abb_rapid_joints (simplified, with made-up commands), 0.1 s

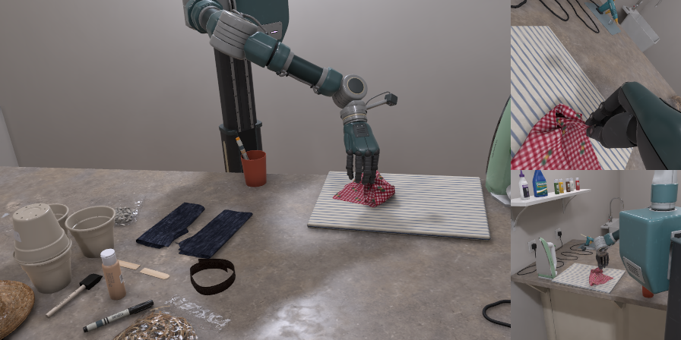R joints 87 14 -121 73 -129 63 -75, 673 -44 987, 5 -3 -100, 91 -41 6, 0, tips 14 41 125, 21 50 126, 4 48 126, -12 47 121, -28 49 109. Torso joints 866. Camera 1572 -815 1558, -81 42 -41, 49 86 -10
MoveAbsJ [87.0,13.9,-120.6,72.6,-129.3,62.6,-74.7], v10, fine, tool0;
g_MoveTo 0.0;
Set_thumb [13.9,40.8,125.1];
Set_index [21.2,50.2,125.6];
Set_middle [4.2,48.4,126.4];
Set_ring [-12.1,47.3,121.2];
Set_little [-28.0,49.1,108.7];
Set_torso [866.0];

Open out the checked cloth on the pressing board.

MoveAbsJ [89.7,16.1,-119.5,73.1,-125.7,58.3,-83.7], v150, fine, tool0;
Set_thumb [16.3,57.3,119.3];
Set_index [20.3,41.5,122.6];
Set_middle [4.7,43.7,124.2];
Set_little [-27.7,49.6,108.7];
